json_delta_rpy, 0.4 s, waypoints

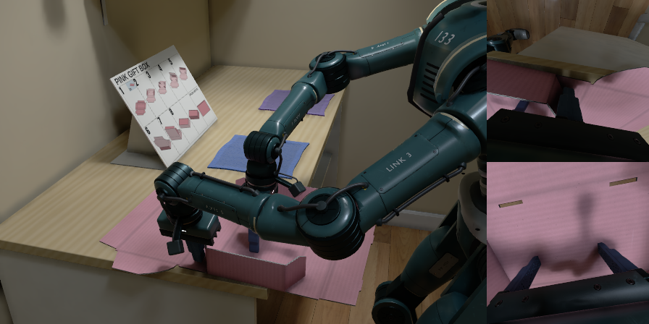R 445 93 815, 1 0 -100, 3 100 0, 110. L 546 223 828, -3 -30 -95, 100 -9 0, 0. Base. Camera 221 987 1441, 25 -86 -44, -96 -27 -2

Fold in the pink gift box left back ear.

{"right": {"position": {"x": -0.9, "y": -0.1, "z": -4.0}, "rotation": {"roll": 0.5, "pitch": 0.1, "yaw": -0.2}}, "left": {"position": {"x": -31.3, "y": -11.7, "z": -0.1}, "rotation": {"roll": -0.2, "pitch": 0.1, "yaw": 0.1}}}
